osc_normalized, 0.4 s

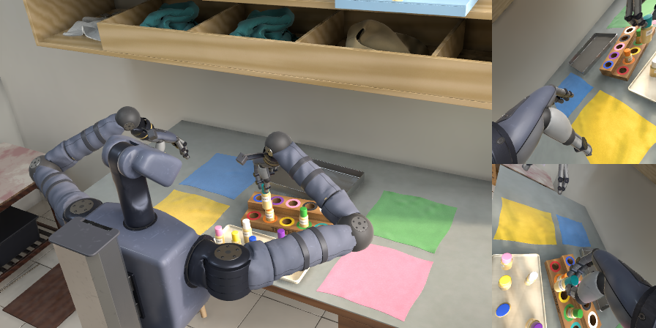R 499 -68 195, 0 1 -100, 64 77 1, 14, tips 15 31 124, 24 58 125, 6 62 125, -10 43 56, -22 41 51. L 470 260 222, 0 0 -100, -94 34 0, 96, tips 15 12 123, 21 -106 124, 4 -106 125, -13 -107 122, -28 -104 102. Base. Camera -686 -818 1128, 71 48 -52, 51 -85 -10

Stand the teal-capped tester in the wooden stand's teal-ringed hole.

[0.227, -0.439, -0.013, 0.000, 0.000, 0.000, 1.00, 0.000, -0.019, 0.008, -0.001, 0.008, 0.003, 0.001, 0.007, 0.001, 0.000, 0.000, 0.000, 0.000, 0.000, 0.000, 0.000, 0.000, 0.000, 0.000, 0.000, 0.000, -1.00, 0.000, 0.000, 0.000, 0.000, 0.000, 0.000, 0.000, 0.000, 0.000, 0.000, 0.000, 0.000, 0.000, 0.000, 0.000, 0.000, 0.000, 0.000]
